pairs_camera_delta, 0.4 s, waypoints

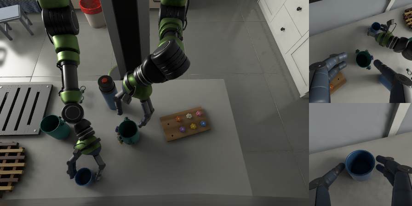R -259 271 658, -15 99 9, -99 -15 6, 73, tips 0 -46 146, 12 44 146, -12 44 147. L -76 43 571, -23 79 57, -90 -39 18, 63, tips 0 40 145, 12 -39 147, -12 -40 147. Base. Camera 1501, 2 -45 -89

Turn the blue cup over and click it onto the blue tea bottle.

R: position x=+0 y=+0 z=+0 rotation rx=+0.0 ry=+0.0 rz=+0.0 grip=-23 thumb thumb_x=+0 thumb_y=+13 thumb_z=+0 index index_x=+0 index_y=-13 index_z=+0 middle middle_x=+0 middle_y=-13 middle_z=+0 | L: position x=+0 y=+0 z=+0 grip=+1 thumb thumb_x=+0 thumb_y=+0 thumb_z=+0 index index_x=+0 index_y=+0 index_z=+0 middle middle_x=+0 middle_y=+0 middle_z=+0 | base forward=+0 left=+0 turn_left=+0.0
